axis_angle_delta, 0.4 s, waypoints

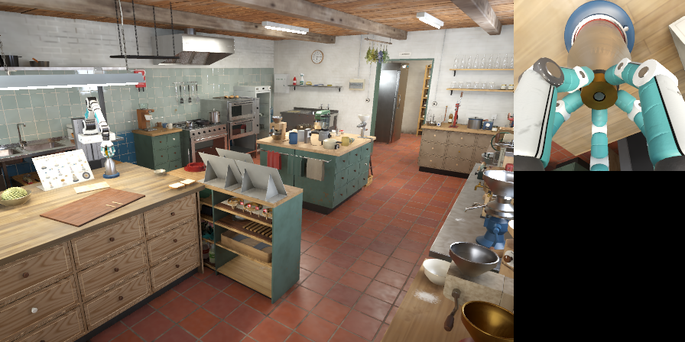R 661 -20 204, 0 0 -100, -97 -23 0, 31, tips 0 -23 146, 22 -7 146, 13 19 146, -14 20 146, -23 -7 146. Base. Camera 3846 -892 975, -73 62 -30, 65 76 0

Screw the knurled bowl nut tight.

position: 0.0 0.1 0.1; rotation: -0.10 0.06 -0.99 0.8; gripper: 3.3; thumb: 0.0 -0.1 0.0; index: 0.1 0.0 0.0; middle: 0.0 0.1 0.0; ring: 0.0 0.1 0.0; little: -0.1 0.0 0.0
base: 0.0 0.0 0.0
